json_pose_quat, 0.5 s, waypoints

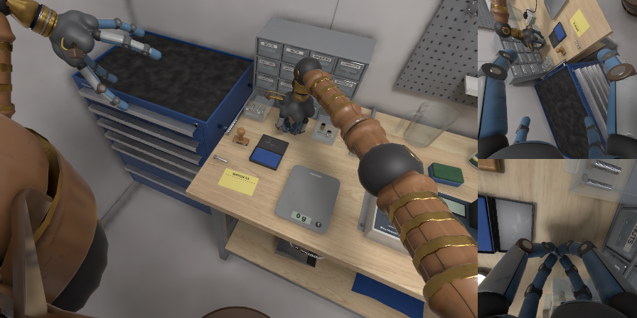R 845 164 916, 11 7 -99, 80 -59 5, 21, tips 0 -20 178, 16 0 178, -1 20 178, -15 0 178. L 537 562 1256, 50 -46 -73, -87 -30 -40, 195, tips 0 110 179, 110 0 179, 0 -110 179, -110 0 179. Camera 104 38 1668, 54 26 -80, 43 -90 0
{"right": {"position": [0.845, 0.164, 0.916], "rotation": [0.006, -0.890, -0.452, -0.065], "gripper": 0.021, "thumb": [0.000, -0.020, 0.178], "index": [0.016, 0.000, 0.178], "middle": [-0.001, 0.020, 0.178], "ring": [-0.015, 0.000, 0.178]}, "left": {"position": [0.537, 0.562, 1.256], "rotation": [0.021, 0.719, -0.592, 0.364], "gripper": 0.195, "thumb": [0.000, 0.110, 0.179], "index": [0.110, 0.000, 0.179], "middle": [0.000, -0.110, 0.179], "ring": [-0.110, 0.000, 0.179]}}

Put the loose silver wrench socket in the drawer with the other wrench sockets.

{"right": {"position": [0.858, 0.129, 0.976], "rotation": [-0.013, -0.894, -0.422, -0.149], "gripper": 0.006, "thumb": [0.000, -0.011, 0.174], "index": [0.004, -0.001, 0.171], "middle": [0.000, 0.008, 0.171], "ring": [-0.004, -0.001, 0.170]}, "left": {"position": [0.537, 0.561, 1.256], "rotation": [0.020, 0.719, -0.592, 0.364]}}
